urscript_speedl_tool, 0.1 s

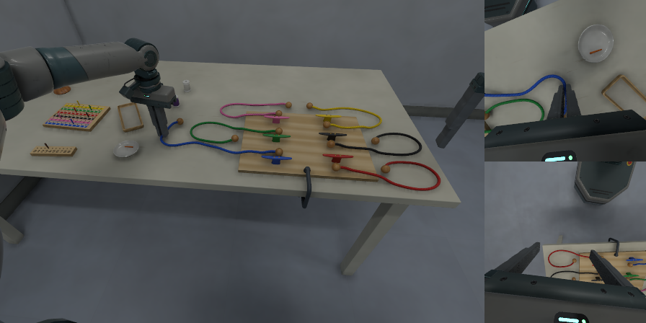R 450 321 351, 0 100 0, -96 0 27, 128. L -265 541 663, 0 100 0, -96 0 27, 6. Camera 564, 0 72 70, 100 0 0

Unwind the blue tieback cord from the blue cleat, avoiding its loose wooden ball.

speedl(in_tool([0.000, 0.000, 0.000, 0.00, 0.00, 0.00]), a=5) # right
rq_move(0) # right
speedl(in_tool([-0.003, 0.000, 0.001, 0.00, 0.00, 0.00]), a=5) # left
rq_move(255) # left
